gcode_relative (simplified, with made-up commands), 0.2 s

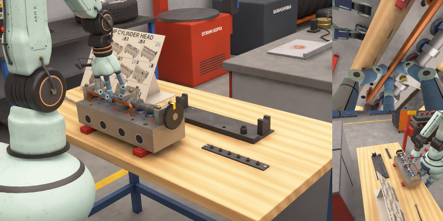R 259 -9 156, 7 -1 -100, 97 -23 7, 18, tips 0 -9 146, 17 13 147, -17 13 147. Base. Camera -793 -885 655, 78 50 -38, 51 -86 -6

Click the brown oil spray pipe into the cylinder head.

G91 G1 X1.2 Y1.8 Z-2.0 A0.2 B1.7 C0.0 S3.7
